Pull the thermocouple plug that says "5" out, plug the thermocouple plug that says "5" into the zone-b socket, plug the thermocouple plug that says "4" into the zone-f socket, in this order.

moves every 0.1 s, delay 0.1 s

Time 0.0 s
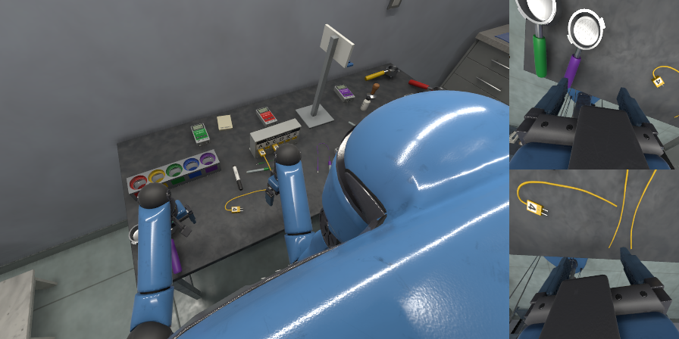C555 R526688354500600500578500562094e536654278 L438688320500600500578500562094e448648243

hold
B501496500
B503486500
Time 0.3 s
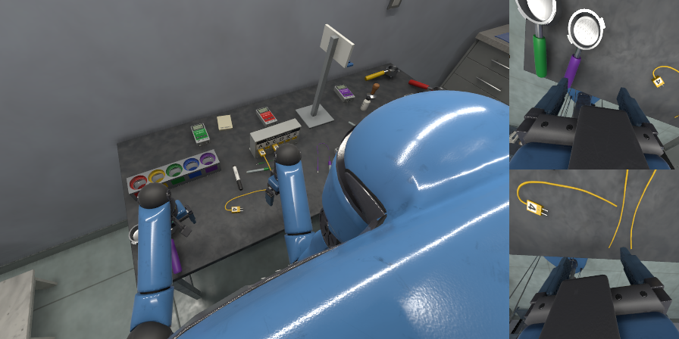C555 R526688354500600500578500562094e537654279 L439688321500600500578500562094e448648244

B505473500
B507462500
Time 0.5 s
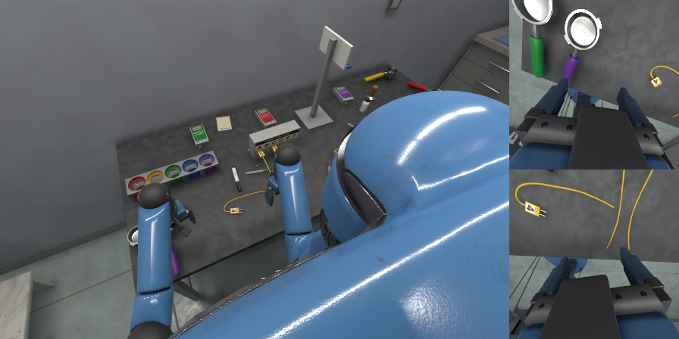C554 R527687354500600500578499562094e537654279 L439688321500600501578499563094e449648244

B508453500
B509449500
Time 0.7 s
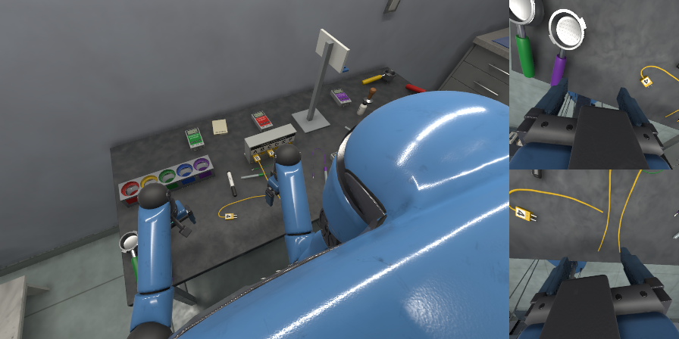C555 R526688354500600500578500562094e537654279 L439688321500600500578500562094e449648244

B509449500
B509454500
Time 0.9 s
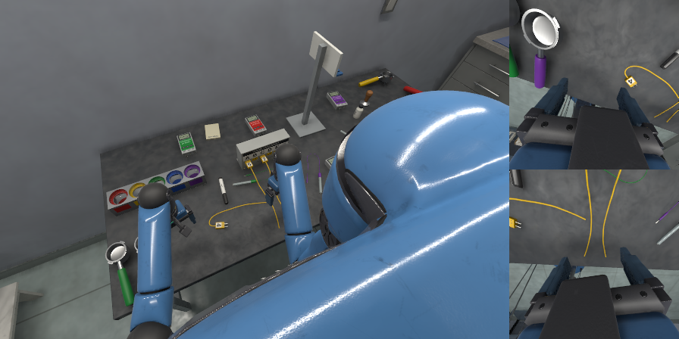C555 R525688353500600500578500562094e535654277 L438688320500600500578500562094e447648242

B507463500
B505474500
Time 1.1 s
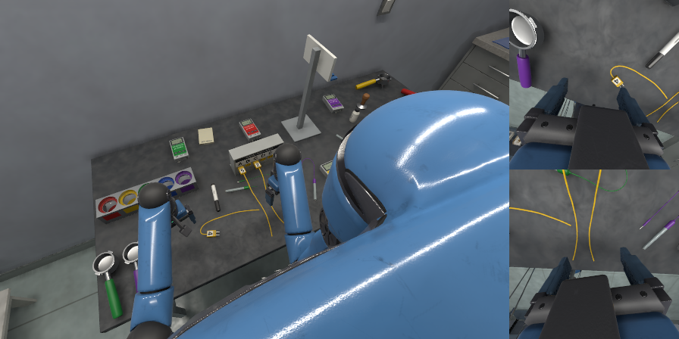C555 R525688353500600500578501562094e534654276 L438688320500600500578500562094e445648240

B503486500
hold
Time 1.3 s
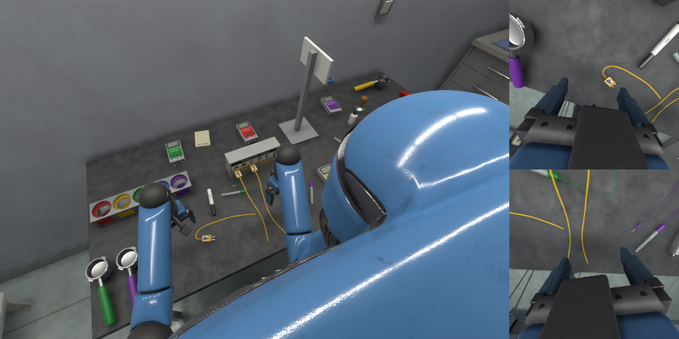C555 R525688353500600499578501562094e535654277 L438688320500600500578500562094e447648242

hold
hold
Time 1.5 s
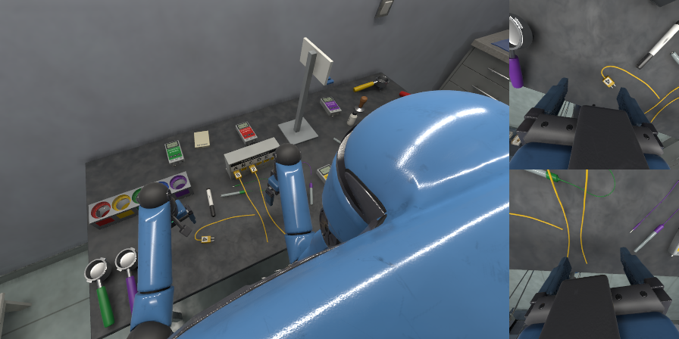C555 R525688353500600500578500562094e536654278 L438688320500600500578500562094e448648243

hold
hold
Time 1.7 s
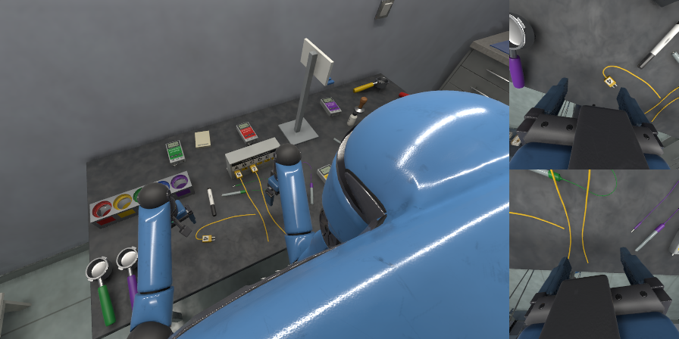C555 R526688354500600500578500563094e537654279 L439688321500600500578500562094e449648244

R501501502500500500460 L500500501
R496500504501501500460 L493500497
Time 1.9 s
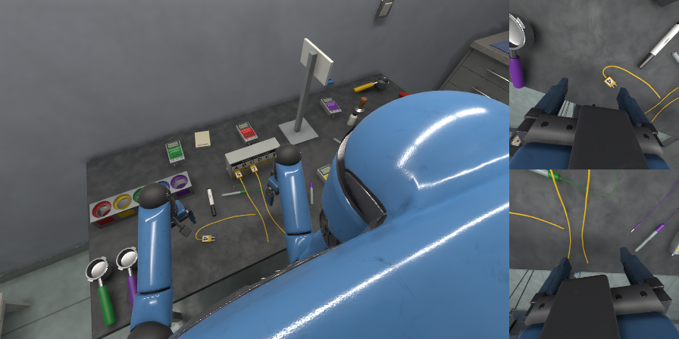C555 R526688354500600500578500562094e536654278 L438688320500600500578500562094e448648243

R489499506502502501460 L484500493
R479498512502504501460 L476500490
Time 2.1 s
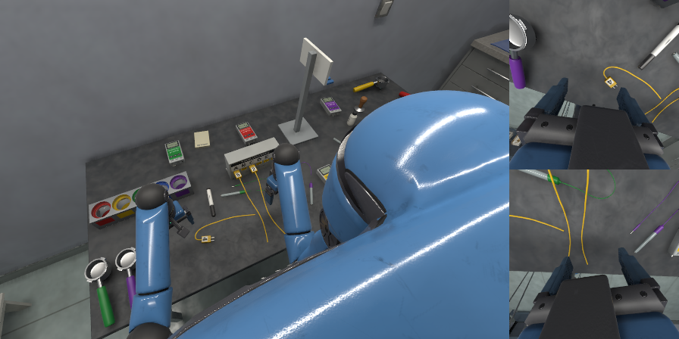C555 R524688354500600501579500562081e536654278 L436688319500600500578500562094e447648242

R469498519500506500465 L472499488
R464499524499507500500 L471500488
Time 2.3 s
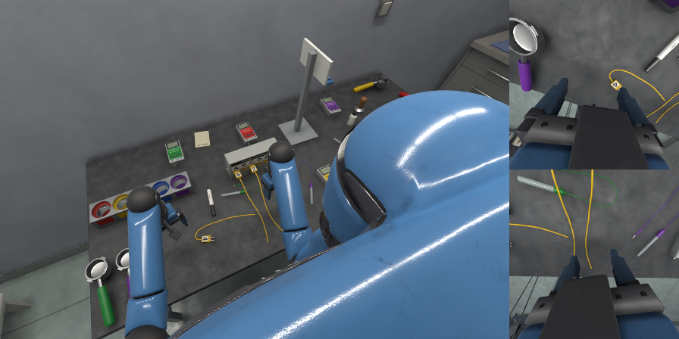C555 R519688358499600502581499559052e536654282 L430688317500600500578500562094e446648242

R461500527499508500500 L471500489
R460500527499508500500 L471500489
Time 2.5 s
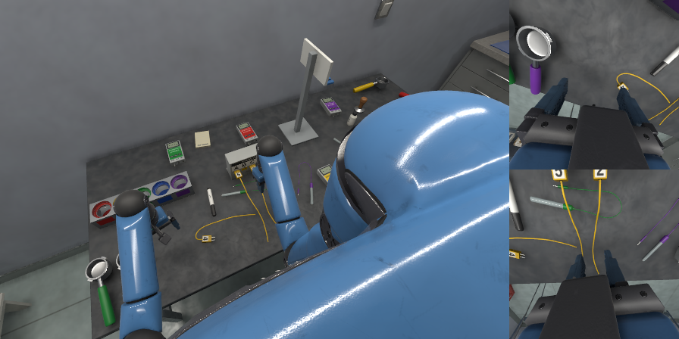C555 R511688364500600501584499554038e534654289 L424688315500600500578500562094e445649240

R461499527499508500500 L471500488
R463502526500507501500 L471500488
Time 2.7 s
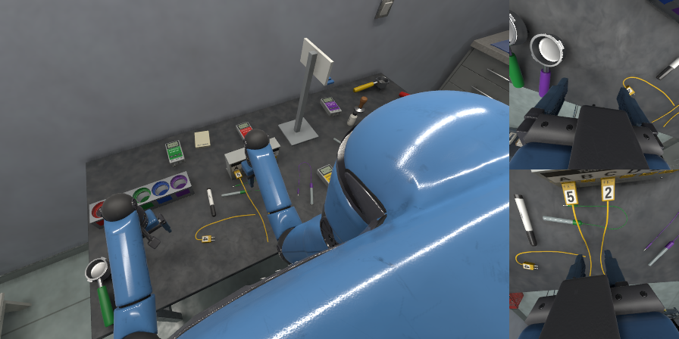C555 R502688369501600500587500549038e530652296 L417688312500600500578500562094e443649239

R466507525500506501500 L471499488
R475516523500504501500 L471499488
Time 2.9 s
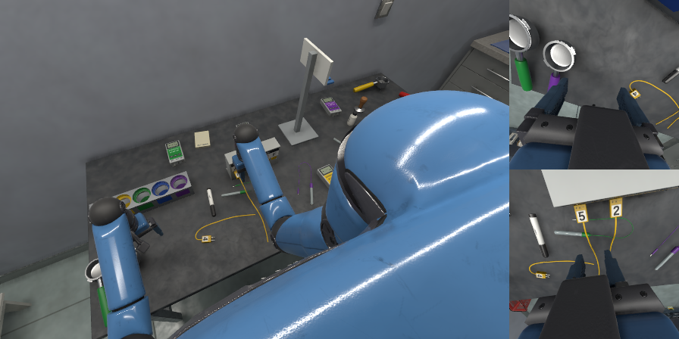C555 R492689377500600499590500543038e524649306 L409688309500600500578500562094e440649238

R485523520 L471500488
R493522515501501500500 L471500488
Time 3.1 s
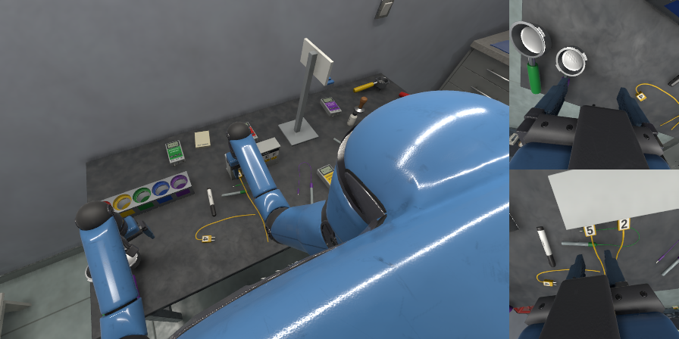C555 R489693380500600499591500542038e522648309 L405688307500600500578500562094e439649237

R497515510 L471499488
R499507504 L471499488
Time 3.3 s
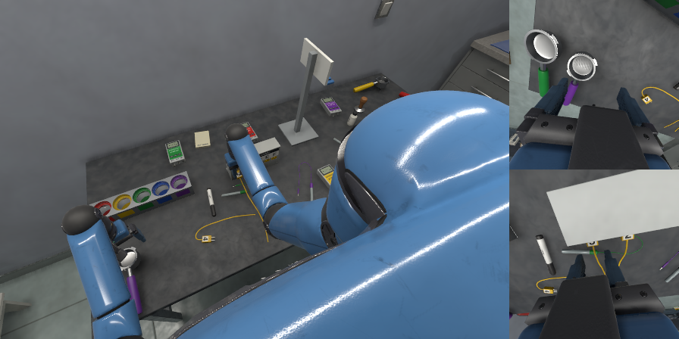C555 R487698384500600500591500541038e520646311 L396688303500600500578500562094e436649237

L472500488
L477500490
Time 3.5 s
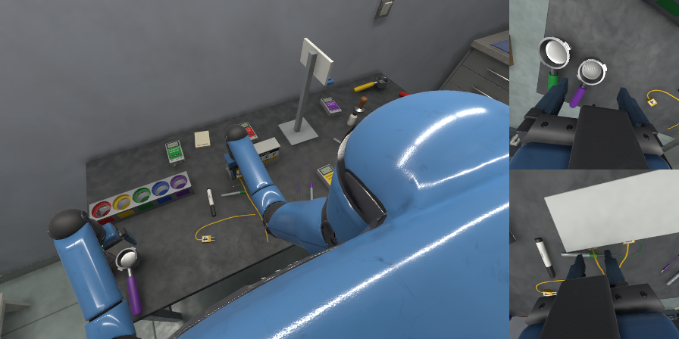C555 R487699384500600500591500541038e520646312 L391688301500600500578500562094e435648237

L483499493
L491499496
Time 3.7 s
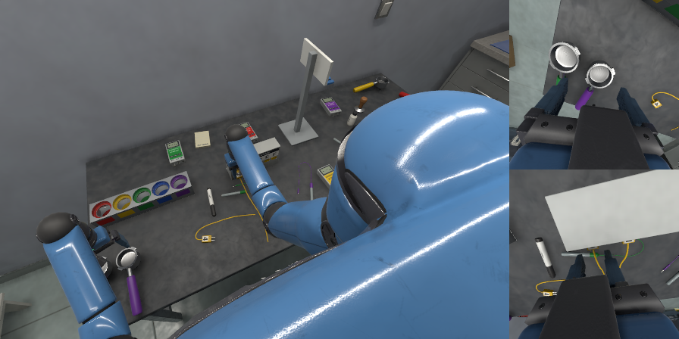C555 R487698384500600500591500541038e521646312 L386688299500600500578500562094e432648237

hold
hold
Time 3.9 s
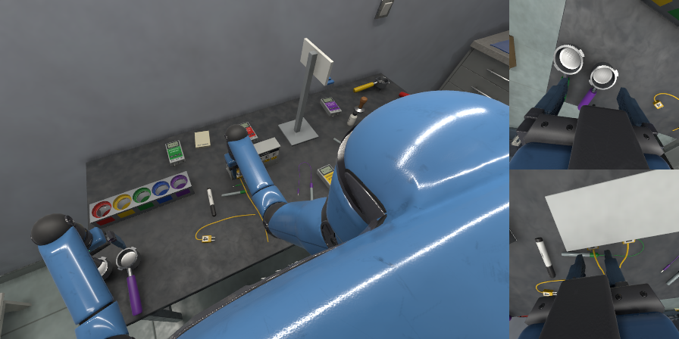C555 R487698384500600500591500541038e521646312 L385688299500600500578500562094e432648237

hold
hold
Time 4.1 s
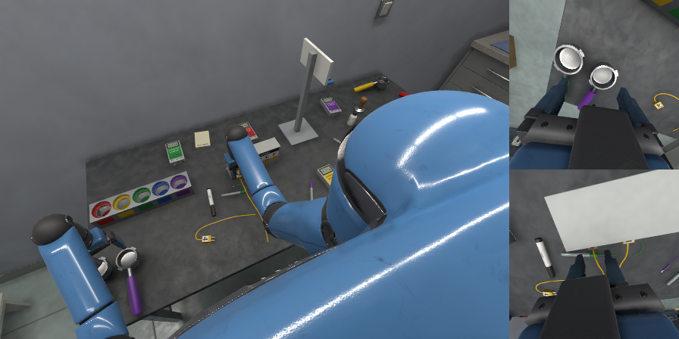C555 R487699384500600500591500541038e520646312 L385688299500600500578500562094e432648237

L500500500
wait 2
R498505504
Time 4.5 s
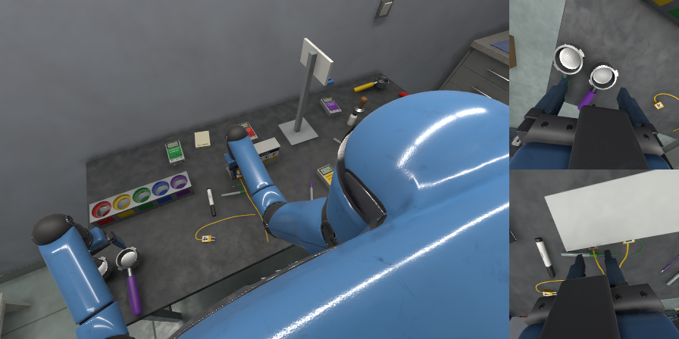C555 R487698384500600500591500541038e521646312 L385688299500600500578500562094e432648237

R495510509
R494514510
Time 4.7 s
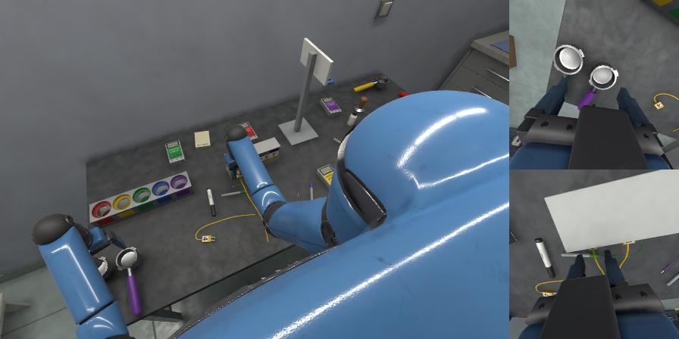C555 R487699385500600500591500541038e520646312 L385688299500600500578500562094e432648237

R494516510500499501500
R496515506
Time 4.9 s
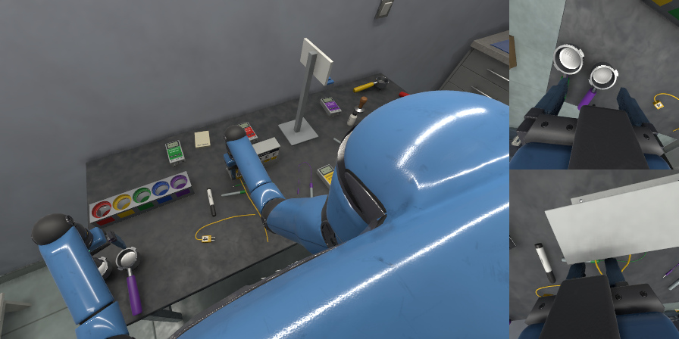C555 R485704388500600500591500541038e518644316 L385688299500600500578500562094e432648237

R499512502500500500500
hold
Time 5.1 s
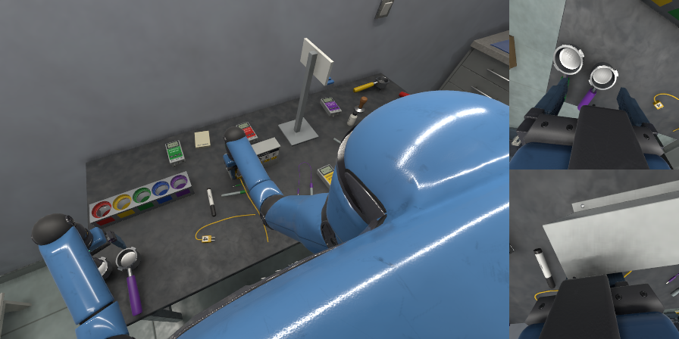C555 R484706388500600500591501542038e518643316 L385688299500600500578500562094e432648237

hold
R501500499500500500462
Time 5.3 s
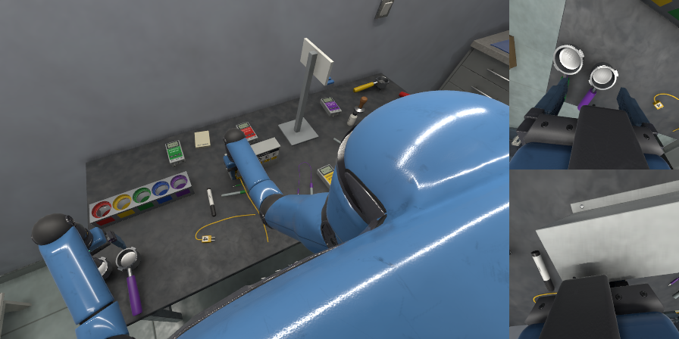C555 R484708389500600500591500542038e518643317 L385688299500600500578500562094e432648237

hold
R500500500
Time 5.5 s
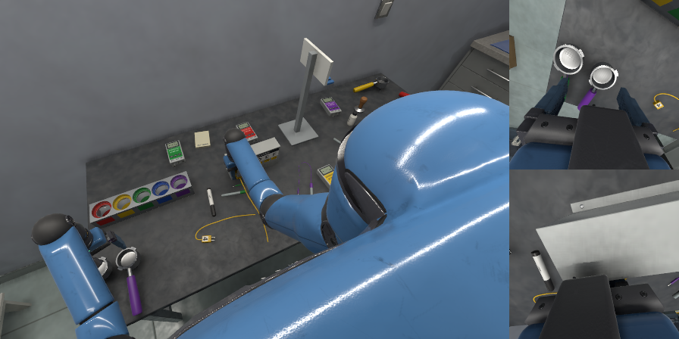C555 R484708389500600500591500542038e518643317 L385688299500600500578500562094e432648237

hold
hold
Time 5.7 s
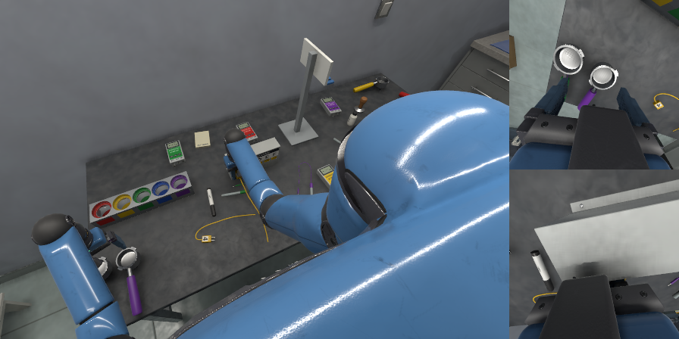C555 R484708389500600500591500542030e518643317 L385688299500600500578500562094e432648237

hold
hold
